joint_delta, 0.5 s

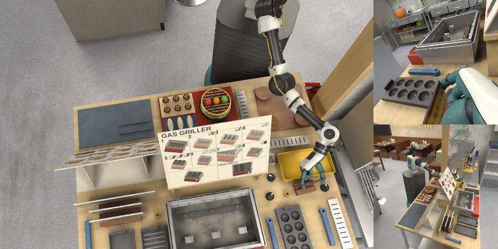R joints 41 45 46 -27 -73 146, 443 -805 116, 45 -68 -57, -83 -55 0, 49, tips 15 3 124, 15 87 125, 6 46 63, -10 42 56, -22 42 51. Torso joints 285. Base. Camera 72 -1252 1538, -15 34 -93, 94 35 -2

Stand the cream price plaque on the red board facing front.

R412562654593406480485t500510501i500492501m500500500r500500500l500500500 B500500500
